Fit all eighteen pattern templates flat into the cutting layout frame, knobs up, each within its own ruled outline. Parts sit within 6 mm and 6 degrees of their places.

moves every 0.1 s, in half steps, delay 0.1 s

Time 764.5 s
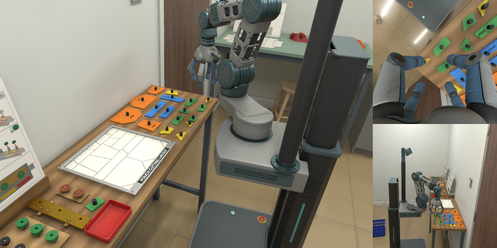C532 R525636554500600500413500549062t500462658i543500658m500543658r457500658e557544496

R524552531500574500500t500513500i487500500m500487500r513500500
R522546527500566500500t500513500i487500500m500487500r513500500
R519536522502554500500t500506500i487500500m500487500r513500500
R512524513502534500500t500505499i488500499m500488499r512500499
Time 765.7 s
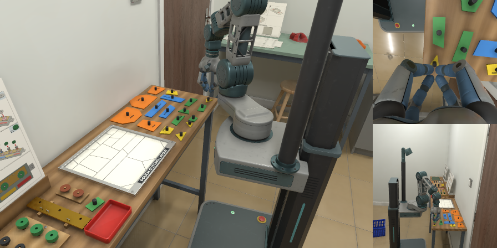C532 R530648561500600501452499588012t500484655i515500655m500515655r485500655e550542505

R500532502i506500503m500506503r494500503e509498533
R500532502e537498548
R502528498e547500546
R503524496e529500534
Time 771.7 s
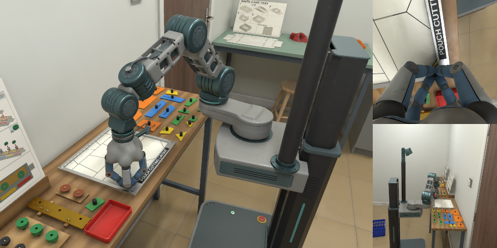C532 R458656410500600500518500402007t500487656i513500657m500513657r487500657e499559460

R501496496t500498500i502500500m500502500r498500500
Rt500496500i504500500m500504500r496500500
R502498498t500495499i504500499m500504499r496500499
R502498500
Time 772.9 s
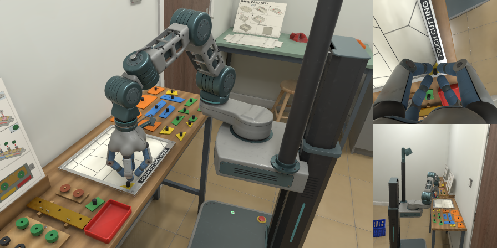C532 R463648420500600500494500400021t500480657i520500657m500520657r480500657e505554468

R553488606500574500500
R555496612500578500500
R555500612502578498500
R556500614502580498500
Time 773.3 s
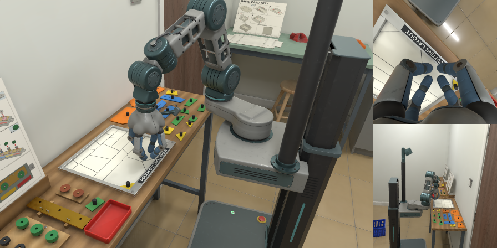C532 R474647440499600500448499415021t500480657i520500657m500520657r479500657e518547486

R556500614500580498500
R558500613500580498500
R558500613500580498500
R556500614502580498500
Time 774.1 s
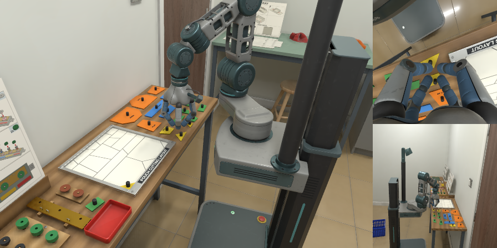C532 R498647487500600499401500514021t500480657i520500657m500520657r479500657e552542513

R547500597502568500500e579500505
R541500577502554500500e558500498
R523500549502534498500e534500499
R512502527500518498500
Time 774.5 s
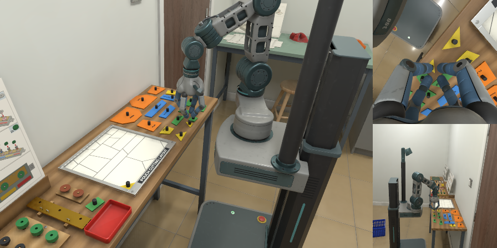C532 R506647504500600500414500552021t500480657i520500657m500520657r479500657e565542513

R503500510500508500500
R500500502
hold
hold
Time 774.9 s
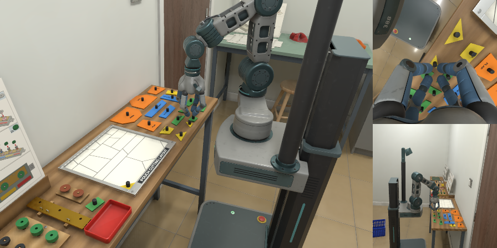C532 R507647505500600500416500555021t500480657i520500657m500520657r479500657e566542513

hold
R500516500
R500534500
R498546500
R498546500t500504500i495500500m500495500r504500500e468506488
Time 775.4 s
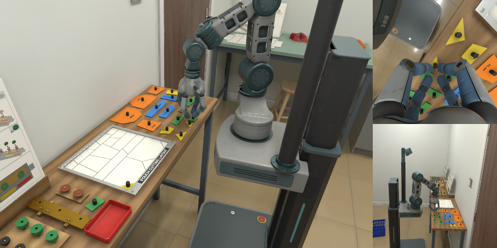C532 R507652505500600500416500555021t500480657i520500657m500520657r479500657e562542513

R500536500
R502522500i495500500m500495500r504500500
Rt500504500i495500500m500495500r505500500
Rt500504500i495500500m500495500r505500500
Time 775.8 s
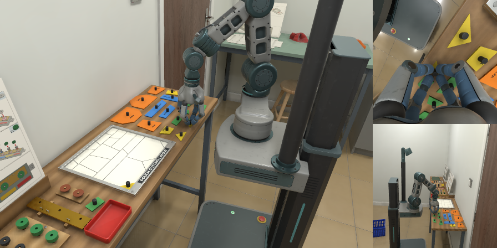C532 R506659505500600500416500554012t500484657i515500658m500515658r484500657e558543511

Ri495500500m500495500
Rt500502499i496500498m500495498r504500498
R500502500t500507496i487500492m500487492r512500493
R500494500t500512493i480500487m500479487r520500488
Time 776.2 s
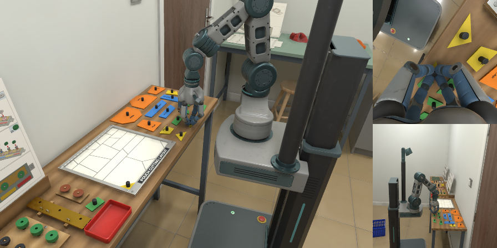C532 R506658505500600500416500554009t500486658i513500658m500513658r485500658e558543511

R498478500t500514492i478500486m500478486r521500487
R487464494
R470460484
R449464463t500512493
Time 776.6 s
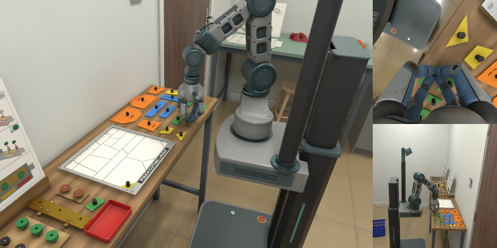C532 R505653504500600500416500554006t500487656i512500657m500512657r487500657e560542512

R431474439
R424486417500498500500
R425494405
R436500400500498500500
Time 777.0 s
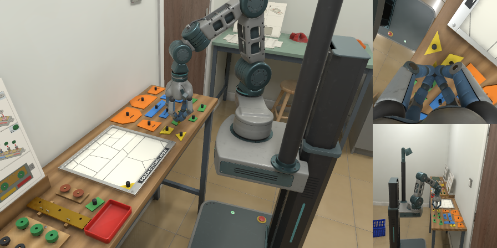C532 R491649490500600500416500554006t500487656i512500657m500512657r487500657e546544508

R448502400
R466508412
R483518434
R495526460
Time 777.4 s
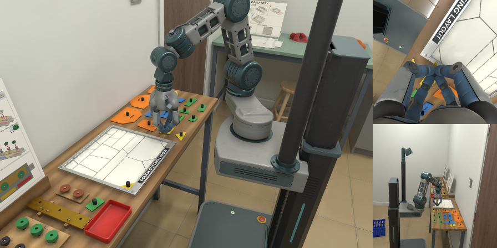C532 R481650471500600500415500553006t500487656i512500657m500512657r487500657e533546501

R502528482
R503522494
R502510500
hold
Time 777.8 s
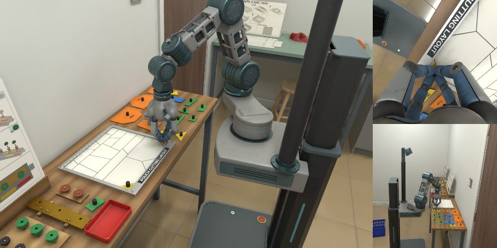C532 R481655467500600500415500553006t500487656i512500657m500512657r487500657e530547498

hold
hold
R500502500
R502506502500502500500
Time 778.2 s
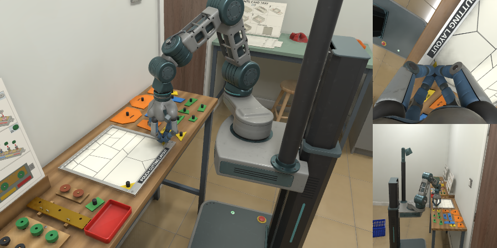C532 R481655467500600500415500553006t500487656i512500657m500512657r487500657e531547499

R502510502e501510496
R502512502
R506508503
R511504505t500509495i484500490m500483490r516500491
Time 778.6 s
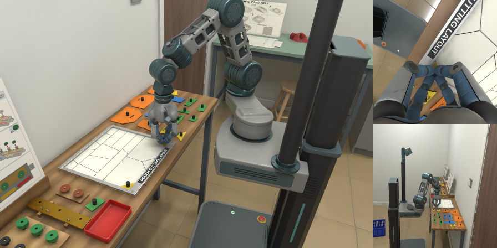C532 R482657468500600500416500554006t500487656i512500657m500512657r487500657e531549498

Rt500503498i494500497m500494497r505500497
Rt500499500i501500500m500501500r499500500
Rt500497500i503500500m500503500r497500500
R502496502t500495500i505500500m500505500r495500500
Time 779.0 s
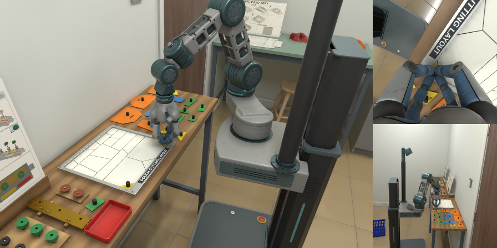C532 R482657468500600500416500554010t500485657i514500657m500514658r485500657e532548498

hold
Rt500498500r497500500
Rt500499500i503500500m500503500
Rt500499501r499500500
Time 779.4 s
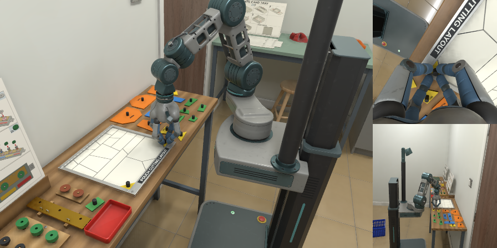C532 R483657468500600500416500554019t500481657i519500657m500519658r481500657e532548499

Rm500502500
R500492500t500499501r499500500
R500478500t500499500i501500500
R507466505500496500500
R516462516500492500500
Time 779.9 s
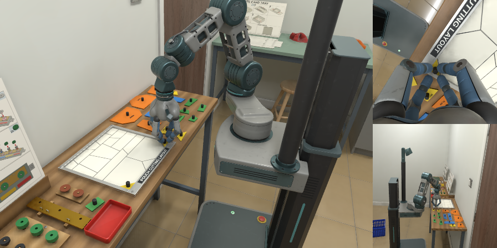C532 R484652469500600500415500553021t500480657i520500657m500520658r480500657e534547500

R533466532500484500500
R547476546500478500500
R554486553502474500500
R551494552502476498500
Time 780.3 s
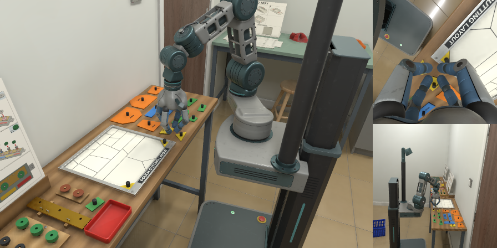C532 R492647477499600500409499540022t500480657i520500657m500520658r480500657e546543506

R540500539500482498500
R523502523500488498500
R510500511
R503500504
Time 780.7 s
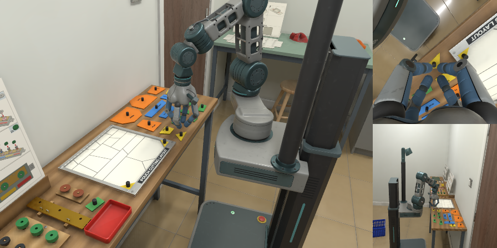C532 R498647483500600500405500531022t500480657i520500657m500520658r480500657e552542509

R500500502500500500500
hold
hold
R498516498
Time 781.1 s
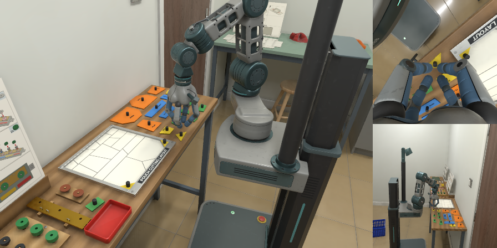C532 R498647483500600500405500531022t500480657i520500657m500520658r480500657e552542509

R498534500
R500546500
R502546500t500504500i495500500m500495500r504500500
R502536500
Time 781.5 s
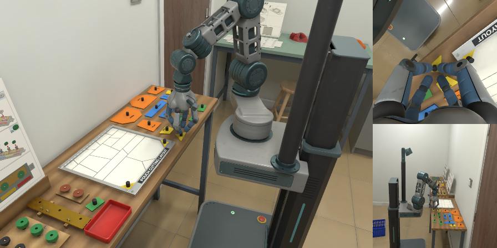C532 R498656483500600500405500531021t500480657i520500657m500520658r480500657e547543507

R500522502t500504500m500495500
R500510502t500504500i495500500m500494500r504500500
Rt500504500i495500500m500495500r504500500
Rt500504500i495500500m500494500r504500500
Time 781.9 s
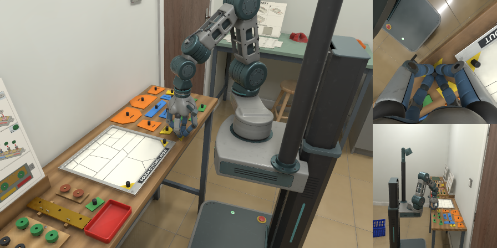C532 R498659483500600500405500531010t500485658i514500658m500514658r485500657e545544506

Rt500501500i499500499m500498499r501500500
Rt500506496i491500494m500490494r508500495
R498492500t500511493i482500489m500481488r517500490
R496476499t500515491i477500486m500476485r522500487
R485464492t500514492i479500487r520500488
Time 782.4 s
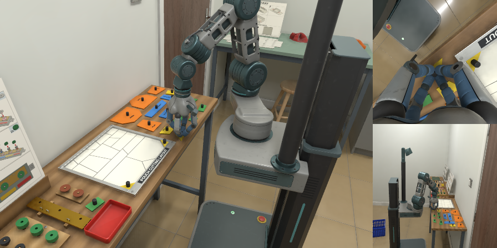C532 R497656483500600500405500531007t500486656i512500657m500512657r487500657e546544507

R467460480500502500500m500478486
R444464457
R424474430500504500500t500513493
R414486405500504500500
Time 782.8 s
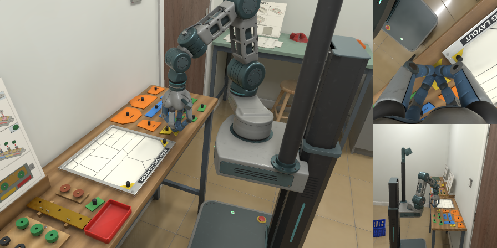C532 R489650477500600500405500532006t500487656i512500657m500512657r487500656e539544504

R417494390500506500500e411530437
R430500382500506500500
R446504382500506502500
R462510398
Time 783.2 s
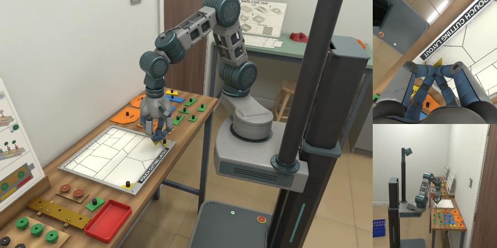C532 R473648454501600500407501536006t500487656i512500657m500512657r487500656e521550491

R482518424500502502500
R496524454498502502500
R501528480
R501522496
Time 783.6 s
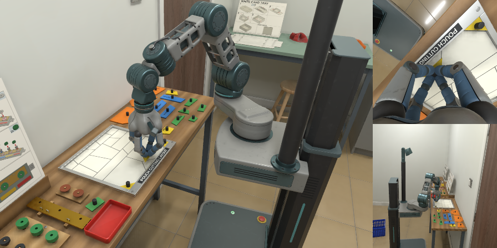C532 R469653440500600500408500538006t500486656i512500657m500512657r487500656e515554483

R502512500
hold
hold
hold
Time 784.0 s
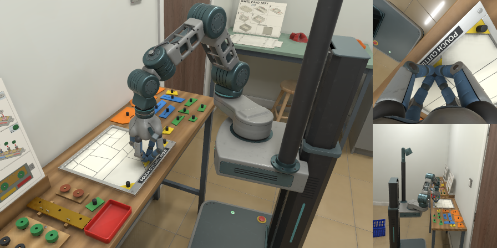C532 R469655440500600500408500538006t500486656i512500657m500512657r487500656e515554483

R500502500
R502506500
R502510500
R502512498
R504508497
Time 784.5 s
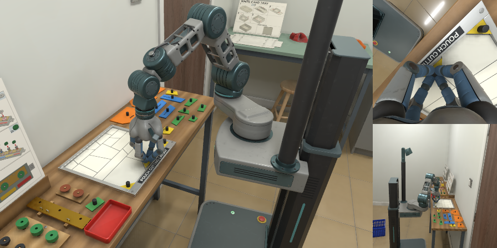C532 R469656440500600500408500538006t500486656i512500657m500512657r487500656e515555482

R508504497t500510495i484500491m500483490r516500491
R506502499t500503498i495500497m500494497r505500497
Rt500499500i501500500m500501500r499500500
R502500500t500497500i503500500m500503500r497500500
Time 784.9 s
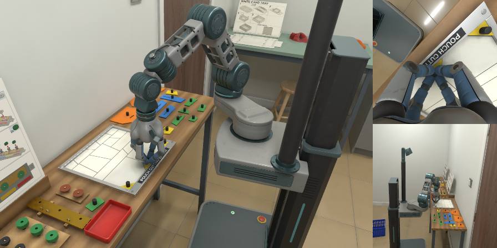C532 R470657439499600500408500538008t500486657i513500657m500513658r486500657e515555482

R502496500t500495500i505500500m500505500r495500500
hold
Rt500498500r498500500
Rt500499500i502500500m500504499r498500500
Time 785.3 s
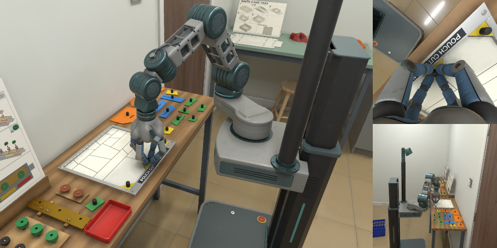C532 R470657439500600500408500538017t500481657i518500657m500517658r482500657e515554482

Rt500499501i502500501m500503500
Rr498500501
R500492502
R500478502i501500500
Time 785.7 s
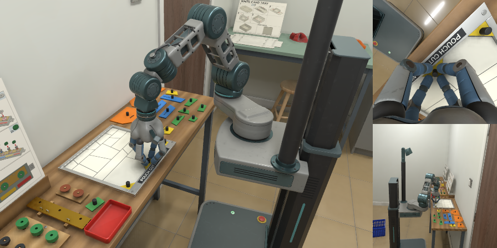C532 R470657439500600500408500538021t500480657i520500658m500520657r480500657e515554482

R498466512500504500500
R494462529500506500500
R488466562500512500500
R485476595500518500500
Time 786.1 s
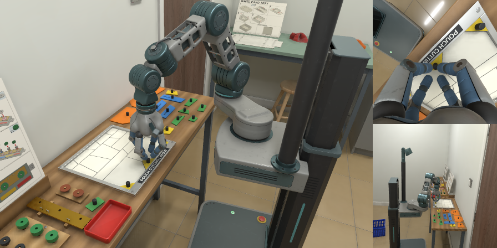C532 R470650443500600500409500541021t500480658i520500658m500520657r479500658e519551488

R480486620500524498500
R478494632500526498500e524500557
R476498636502528500500e523500553
R476500638502528500500
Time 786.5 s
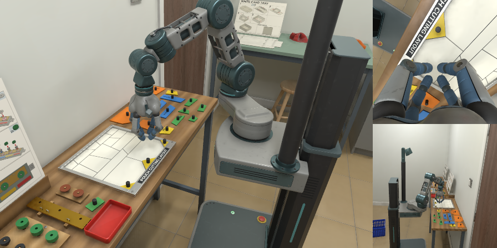C532 R465647469500600499417501556021t500480658i520500658m500520657r479500658e524550500

R474500637502526500500
R474500639500526500500
R476500638500528502500
R476500638502528500500
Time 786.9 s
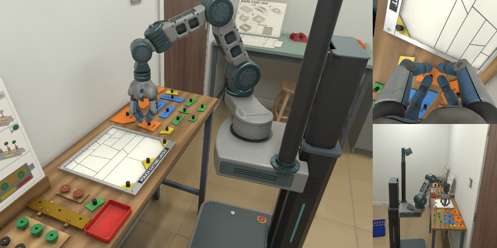C532 R461647498500600499430501571021t500480658i520500658m500520657r479500658e524550510

R476500636502528500500
R476500638502528500500
R476500638500528502500e485526552
R476500636500526502500
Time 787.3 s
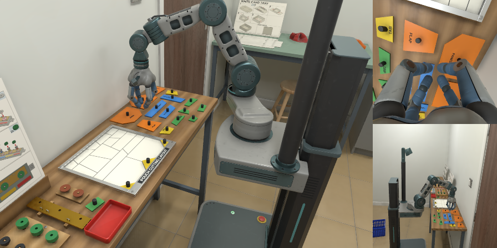C532 R456647527500600500446501584021t500480658i520500658m500520657r479500658e521554520

R479500626502524500500
R480500606502520500500
R486502575502516500500
R494500543
